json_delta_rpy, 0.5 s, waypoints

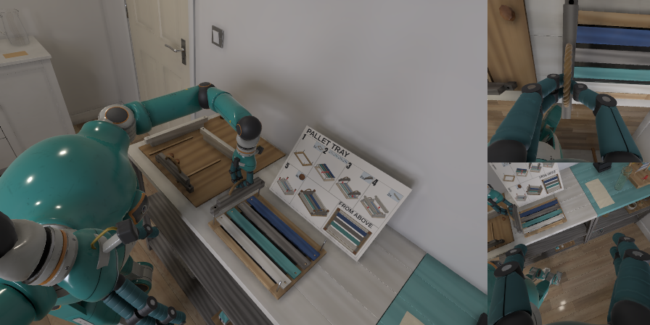R 283 -324 1258, 63 25 -73, 31 -95 -6, 126, tips 0 -75 146, 12 74 147, -12 74 147. L 467 147 971, -1 0 -100, 61 -79 -1, 0, tips 0 3 144, 12 -4 146, -12 -5 145. Base. Camera 351 -550 1683, 12 74 -66, 99 -8 10

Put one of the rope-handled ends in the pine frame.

{"right": {"position": {"x": -0.4, "y": -0.1, "z": 0.5}, "rotation": {"roll": 0.0, "pitch": -0.1, "yaw": -0.1}}, "left": {"position": {"x": 0.3, "y": 0.0, "z": -7.8}, "rotation": {"roll": 0.0, "pitch": 0.0, "yaw": -0.5}, "thumb": {"thumb_x": 0.0, "thumb_y": -7.3, "thumb_z": -3.6}, "index": {"index_x": 0.0, "index_y": 6.8, "index_z": -2.9}, "middle": {"middle_x": 0.0, "middle_y": 3.9, "middle_z": -1.9}}, "base": {"forward": 0.1, "left": 0.1, "turn_left": 0.0}}
